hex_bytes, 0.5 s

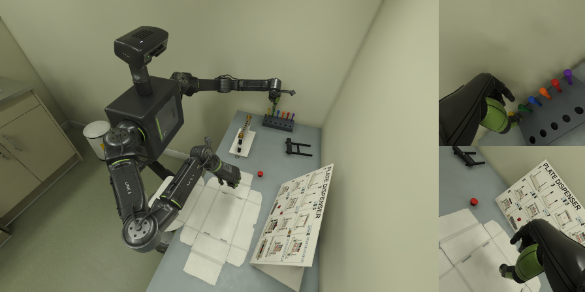R 49 725 486, 0 100 0, 100 0 1, 28, tips 15 17 124, 15 76 125, 6 43 74, -10 40 66, -21 39 59. L 368 770 1110, 0 100 0, -41 0 -91, 14, tips 15 -27 124, 15 -67 125, 6 -43 74, -10 -40 66, -21 -39 59. Base. Camera 897, 1 72 70, 100 -1 0

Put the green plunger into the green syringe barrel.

800801800800800800B6F8008008008008008008008008008008008008008008007F47BC8267F17FA749DAC800800800800800800800800800800800800800800800800800800
